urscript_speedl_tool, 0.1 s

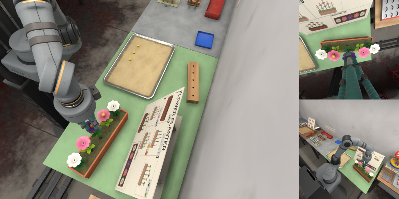R -194 639 243, 1 100 0, 16 0 -99, 19. Base. Camera 871, 3 88 48, 100 -3 0

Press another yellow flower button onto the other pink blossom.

speedl(in_tool([0.030, -0.081, -0.054, 0.00, 0.00, 0.00]), a=5)
rq_move(216)
set_base([0.000, 0.000, 0.00])
